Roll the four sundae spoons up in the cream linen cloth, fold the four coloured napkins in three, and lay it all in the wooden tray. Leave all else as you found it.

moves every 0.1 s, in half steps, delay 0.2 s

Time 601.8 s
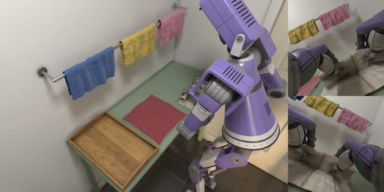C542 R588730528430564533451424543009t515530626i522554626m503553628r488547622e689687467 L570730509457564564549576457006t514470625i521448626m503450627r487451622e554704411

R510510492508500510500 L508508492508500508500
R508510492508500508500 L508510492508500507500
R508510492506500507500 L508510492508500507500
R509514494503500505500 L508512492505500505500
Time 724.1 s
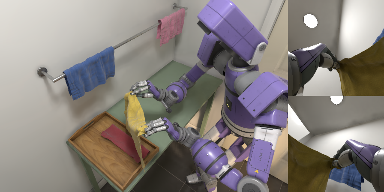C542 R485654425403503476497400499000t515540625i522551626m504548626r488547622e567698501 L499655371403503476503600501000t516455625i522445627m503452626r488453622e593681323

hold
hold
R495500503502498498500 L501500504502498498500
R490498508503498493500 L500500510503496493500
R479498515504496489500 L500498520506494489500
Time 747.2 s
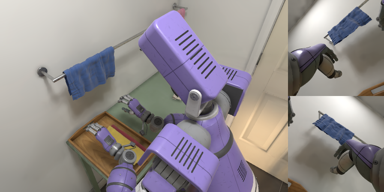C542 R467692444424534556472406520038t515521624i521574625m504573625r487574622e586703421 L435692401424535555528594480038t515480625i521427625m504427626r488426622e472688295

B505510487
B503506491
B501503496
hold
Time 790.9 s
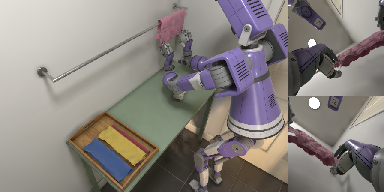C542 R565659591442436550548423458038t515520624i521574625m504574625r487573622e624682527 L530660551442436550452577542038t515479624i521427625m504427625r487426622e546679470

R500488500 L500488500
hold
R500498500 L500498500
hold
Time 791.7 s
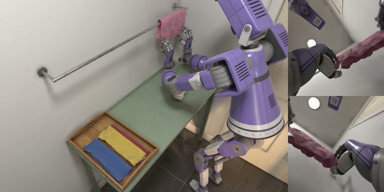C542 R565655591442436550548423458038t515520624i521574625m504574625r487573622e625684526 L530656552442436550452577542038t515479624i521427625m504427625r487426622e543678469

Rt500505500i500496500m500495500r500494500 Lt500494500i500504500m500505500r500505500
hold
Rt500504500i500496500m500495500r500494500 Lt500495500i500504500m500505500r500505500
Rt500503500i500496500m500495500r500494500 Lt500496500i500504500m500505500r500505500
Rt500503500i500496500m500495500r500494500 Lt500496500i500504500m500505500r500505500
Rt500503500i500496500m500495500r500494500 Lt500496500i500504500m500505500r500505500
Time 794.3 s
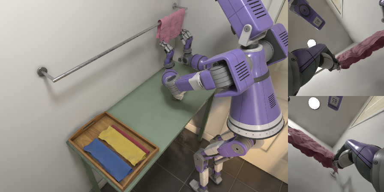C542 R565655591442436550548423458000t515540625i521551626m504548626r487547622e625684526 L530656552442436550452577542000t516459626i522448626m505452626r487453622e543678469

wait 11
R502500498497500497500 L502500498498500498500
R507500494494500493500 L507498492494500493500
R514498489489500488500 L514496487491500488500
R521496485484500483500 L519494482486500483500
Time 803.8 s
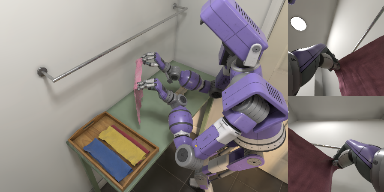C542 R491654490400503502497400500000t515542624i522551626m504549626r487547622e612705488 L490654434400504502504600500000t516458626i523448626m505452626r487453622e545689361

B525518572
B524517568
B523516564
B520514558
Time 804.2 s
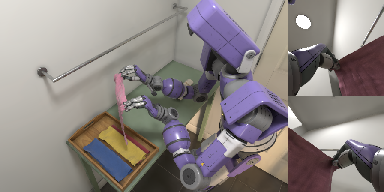C542 R466654455402503480497400499000t515542624i522551626m504549626r487547622e583705479 L478654400402503480503600501000t516458626i523448626m505452626r487453622e547689340

B518512551
B515510543
B513508536
B510507528
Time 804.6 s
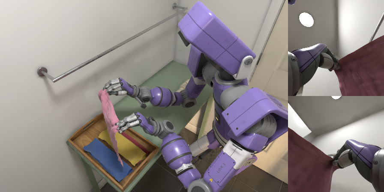C542 R452653425407503463497400499000t515542624i522551626m504549626r487547622e563705468 L473654373407503464503600501000t516458626i523448626m505452626r487453622e552689325

B507505520
B504502510
hold
hold
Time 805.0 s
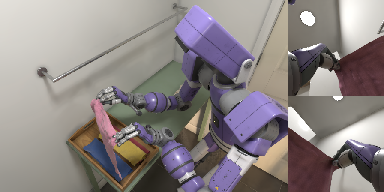C542 R448654411410503456497400498000t515542624i522550626m504549626r487547622e554705461 L472654360410503456503600502000t516458626i523448626m505452626r487453622e556689318

hold
hold
hold
hold
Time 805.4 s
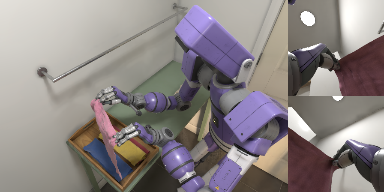C542 R448653411410503456497400499000t515542624i522550626m504549626r487547622e553705461 L473653360410503456503600502000t516458626i523448626m505452626r487453622e556689317

hold
hold
hold
hold
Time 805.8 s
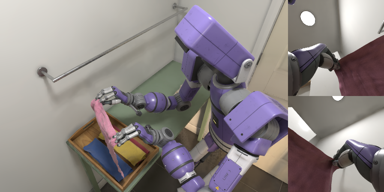C542 R448653411410503456497400499000t515542624i522550626m504549626r487547622e553705461 L473653360410503456503600502000t516458626i523448626m505452626r487453622e556689317

hold
hold
hold
hold
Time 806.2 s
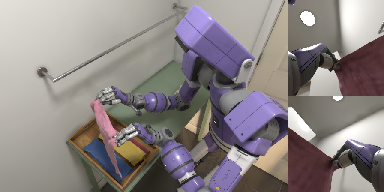C542 R448653411410503456497400499000t515542624i522550626m504549626r487547622e553705461 L473653360410503456503600502000t516458626i523448626m505452626r487453622e556689317

hold
hold
hold
hold
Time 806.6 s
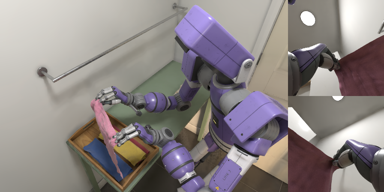C542 R448653411410503456497400499000t515542624i522550626m504549626r487547622e553705461 L473653360410503456503600502000t516458626i523448626m505452626r487453622e556689317

R497500503503500495500 L501500506503500495500
R493500506506500490500 L505500511506498490500
R488498511509498484500 L509500523511496483500
R483498514511496475500 L511500530516494478500
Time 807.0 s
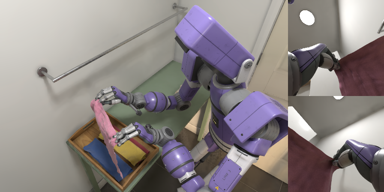C542 R447654411410506456495400497000t515542624i522550626m504549626r487547622e553704462 L473654361410506456505600503000t516458626i523448626m505452626r487453622e556689318

R481500516514498470500 L512498536519494475500
R481500514516498472500 L512500536521494473500
R480500513516496472500 L510500535521494473500e480510568
R480498513516498470500 L510500537519494473500
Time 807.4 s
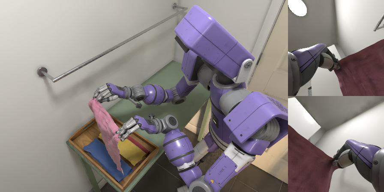C542 R444654414414526456477403488000t514542624i522551626m504549626r487547622e548701471 L475654368415526455521597515000t516458626i523448626m505452626r487453622e554693328

R480500513516498470500 L508498537519494473500
R480500513516498470500 L509500539521494473500
R482500512514498472500 L508500537519494475500e471486564
R484500510513496475500 L507500533517494476500e463476547
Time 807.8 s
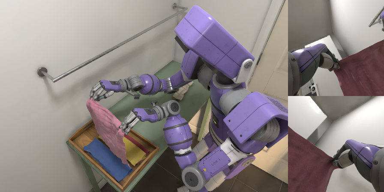C542 R440655417424550459456413476000t514543624i522551626m504549626r487547622e538691483 L478655375425549457539587531000t516458626i523448626m505452626r487453622e550695344

R487498507510498481500 L504500526512496481500e468476533
R491500506507500486500 L502500518510498488500e478484521
R497500503505500493500t502514495 L502500508e490492508
R500498500 L500498502502500498500
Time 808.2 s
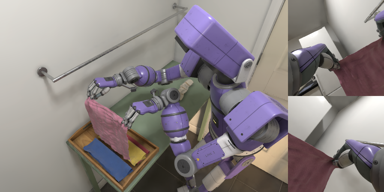C542 R437656419434565463443424469000t514543624i522551626m504550626r487547622e529681491 L479656382435565461551576541000t516458626i523448626m505452626r487453622e544691355

hold
hold
hold
hold
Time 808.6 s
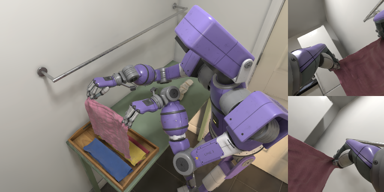C542 R437656419435567464441426467000t515543624i522551626m504550626r487547622e528679491 L480656383436567462552574542000t516458626i523448626m505452626r487453622e542690357

hold
hold
hold
hold
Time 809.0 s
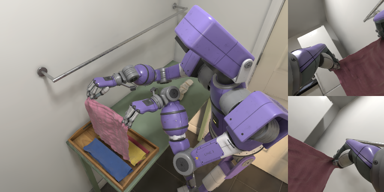C542 R437656419435567464442426468000t515543624i522551626m504550626r487547622e528679491 L480656383436567462552574542000t516458626i523448626m505452626r487453622e542690357

hold
hold
hold
hold
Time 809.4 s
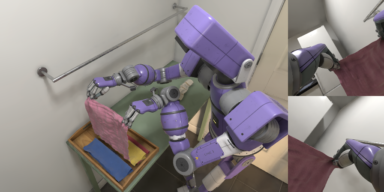C542 R437656419435567464442426468000t515543624i522551626m504550626r487547622e528679491 L480656383436567462552574542000t516458626i523448626m505452626r487453622e542690357

R500502500 L502502500e497498495
R500504500502500498500 L502504500e492494490
R500510500 L500508500502500498500e491494488
R500512502501500496500 L502514500503500495500e494494491
R502518502503500493500 L502518502505500495500e496498491
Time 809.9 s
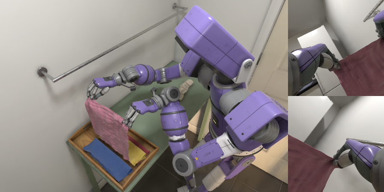C542 R437657419436568464441426467000t515543624i522551626m504550626r487547622e527679491 L480657383436567462552574542000t516458626i523448626m505452626r487453622e541689356

R502524502505500493500 L502522502507500494500e498498490
R500528500506500490500 L500528500507500492500e500500490
R498528498504500491500 L500528498507500492500e504504491
R494526493505498493500 L494524491505500493500e504504489
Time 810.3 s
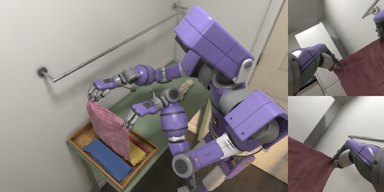C542 R437661420439571466438430465000t515544624i522551626m504550626r487547622e528679492 L480661383439571464555570545000t516458626i523448626m505452626r487453622e541689353

R489520486503498495500 L488520484503500493500e500500482
R484514481503498495500 L484516481503500495500e497494478
R481514478503498495500 L481514480505498495500e503502487
R481514478503498493500 L481514478505498495500e511508494
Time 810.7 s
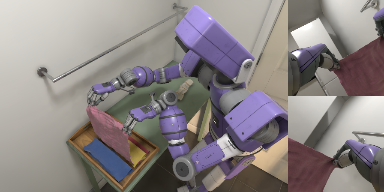C542 R436666418443575467434434463000t514544624i522552626m504550627r487547622e527679491 L479666381443575466559566547000t516458626i523448626m505452626r487453622e541689350

R481516480503500493500 L481516480505500495500e516514499
R481514480505500495500 L481516480505500495500e514512499
R483516477505498495500 L481516480503500495500e515512501
R483516479503498493500 L483516479503500493500e512510499
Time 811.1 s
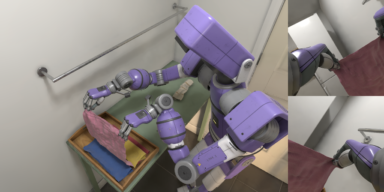C542 R431670413447579469432438461000t514544624i522552626m504550627r487547622e522679486 L475670377446578469561562550000t516458626i523448626m505452626r487453622e543690349

R484518481503498493500 L484518481505500493500
R484520483503498493500 L484520481505498495500
R484520483505498493500 L484520481503498495500
R484520483505498495500 L486520481503500495500
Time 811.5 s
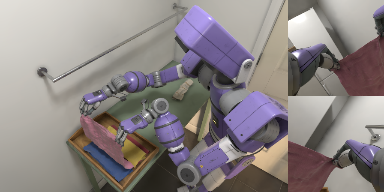C542 R428674409451582470430443458000t514544624i522552626m504550627r487547622e518678482 L471674372450582471564557552000t516458626i523447626m505452626r487453622e545692348

R484522481503496495500 L486522483505500493500
R486522483503498493500 L486522483505498493500
R486522485505498493500 L484522485505500495500
R487522486503498493500 L486522485503500495500e500498484
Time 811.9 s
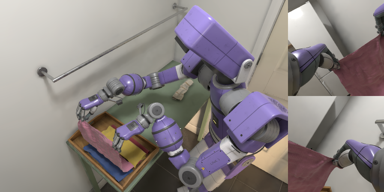C542 R424679405455585471428447455000t514544624i522552626m504550627r487547622e515678478 L468678369454585473566552554000t516458626i523447626m505452626r487453622e546693347

R489522486503498495500 L489522486503500495500e496494480
R492518490503498497500 L492518490503498495500e497496486
R492514492502498498500 L492512493
R495510495502500498500 L495508495502500498500
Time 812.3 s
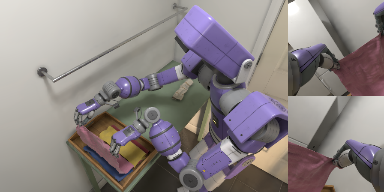C542 R422683402459587473426451453000t514544624i522552626m504550627r487547622e512677474 L465683365458587475567549556000t516458626i523447626m505452626r487453622e546692344

R497504497502500498500 L497506497
hold
R500500500
hold
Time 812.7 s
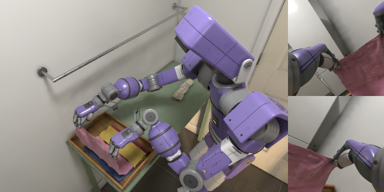C542 R421685401461588474426453452000t514544624i522552626m504550627r487547622e511677472 L464685365459588476568547556000t516458626i523447626m505452626r487453622e546692343

hold
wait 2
R500502502 L502502502
R503506503 L503506503
R506512507502498498500 L505512505502500498500
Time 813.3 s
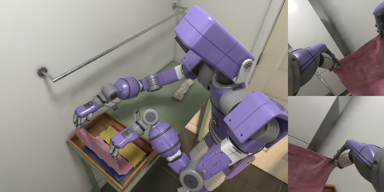C542 R421685401461588474426453452000t514544624i522552626m504550627r487547622e511677472 L464685365459588476568547556000t516458626i523447626m505452626r487453622e546692343

R506516509503498495500 L506516509503500495500
R509522512503498493500 L509522512503498495500
R512526516503498493500 L512524516505498493500
R516526517505498493500 L516524519505500493500
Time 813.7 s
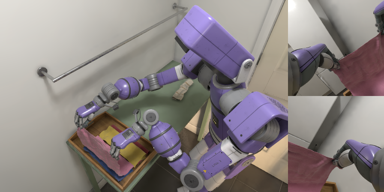C542 R422688403463590475425455451000t514544624i522552626m504550627r487547622e512677474 L465688366461589477569545557000t516458626i523447626m505452626r487453622e547693344

R516522519505498493500 L516522519505500493500
R516522519505498493500 L516524519505500493500
R517522521505498493500 L517524521505498493500
R517522523505496493500 L517522523505498493500
